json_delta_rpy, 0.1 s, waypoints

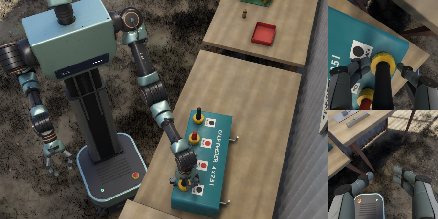R 331 -240 231, 64 -1 -77, -1 -100 0, 42, tips 0 -31 146, 12 29 147, -12 29 147. L 602 234 165, 0 0 -100, -32 -95 0, 60, tips 0 39 145, 12 -37 146, -12 -37 146. Base. Camera 1195 -101 1685, -54 23 -81, 43 90 -3

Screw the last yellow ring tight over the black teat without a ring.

{"right": {"position": {"x": -0.2, "y": 0.5, "z": -0.3}, "rotation": {"roll": -0.1, "pitch": 0.0, "yaw": 0.1}, "thumb": {"thumb_x": 0.0, "thumb_y": -0.1, "thumb_z": 0.0}, "index": {"index_x": 0.0, "index_y": -0.3, "index_z": -0.1}, "middle": {"middle_x": 0.0, "middle_y": 0.5, "middle_z": -0.1}}, "left": {"position": {"x": -1.0, "y": -0.9, "z": -0.2}, "rotation": {"roll": 0.0, "pitch": 0.0, "yaw": 14.5}, "grip": 0.48, "thumb": {"thumb_x": 0.0, "thumb_y": -0.5, "thumb_z": 0.1}, "index": {"index_x": 0.0, "index_y": -0.4, "index_z": 0.0}}, "base": {"forward": -0.8, "left": 0.4, "turn_left": 0.0}}
